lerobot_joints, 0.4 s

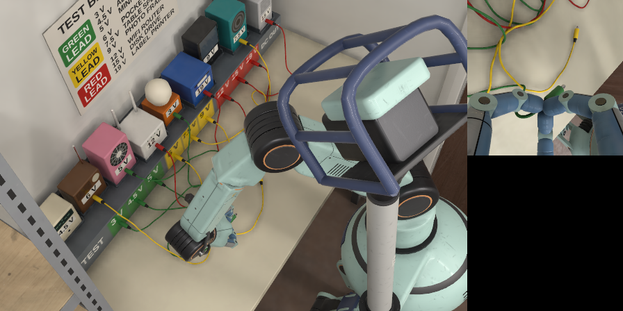R joints -46 36 109 143 -62 42, 327 197 106, 6 -59 -81, -86 -45 26, 2, tips 0 -11 132, 5 3 130, -8 5 132. Torso joints 287. Base. Camera -158 716 1541, 34 -41 -84, -83 -55 -7
{"j1.pos": -45.9, "j2.pos": 36.3, "j3.pos": 109.0, "j4.pos": 143.3, "j5.pos": -61.7, "j6.pos": 41.8, "grip.pos": 1, "thumb_x.pos": 0.0, "thumb_y.pos": -10.6, "thumb_z.pos": 132.1, "index_x.pos": 5.3, "index_y.pos": 2.8, "index_z.pos": 130.2, "middle_x.pos": -8.3, "middle_y.pos": 5.2, "middle_z.pos": 131.8, "t1.pos": 287.0, "forward.pos": 0.0, "left.pos": 0.0, "turn_left.pos": 0.0}

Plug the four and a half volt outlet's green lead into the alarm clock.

{"j1.pos": -49.6, "j2.pos": 38.0, "j3.pos": 104.4, "j4.pos": 134.5, "j5.pos": -61.2, "j6.pos": 34.2, "grip.pos": 0, "thumb_x.pos": 0.0, "thumb_y.pos": -7.0, "thumb_z.pos": 130.0, "index_x.pos": 2.3, "index_y.pos": 1.6, "index_z.pos": 128.7, "middle_x.pos": -3.5, "middle_y.pos": 2.1, "middle_z.pos": 128.4, "t1.pos": 287.0, "forward.pos": 0.0, "left.pos": -0.2, "turn_left.pos": 0.0}
